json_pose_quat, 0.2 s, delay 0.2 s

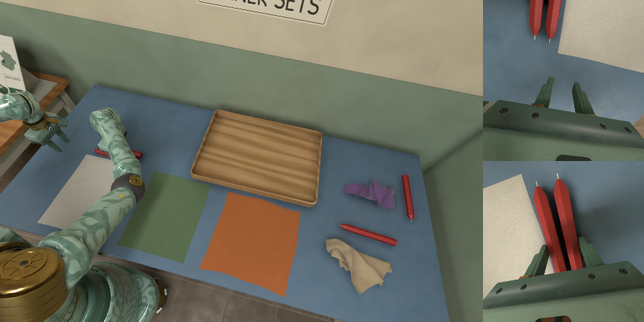R 563 -6 17, 0 17 -99, 100 -3 -1, 58. L 505 169 86, 1 -2 -100, -100 3 -1, 36. Base. Camera 118 -584 874, 53 7 -85, 22 -97 5
{"right": {"position": [0.563, -0.006, 0.017], "rotation": [0.062, -0.717, -0.692, -0.057], "gripper": 0.058}, "left": {"position": [0.505, 0.169, 0.086], "rotation": [0.002, 0.697, -0.717, 0.010], "gripper": 0.036}, "base": [0.000, 0.000, 0.000]}

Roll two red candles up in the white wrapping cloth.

{"right": {"position": [0.563, -0.006, 0.033], "rotation": [0.062, -0.717, -0.692, -0.058]}, "left": {"position": [0.503, 0.162, 0.085]}}
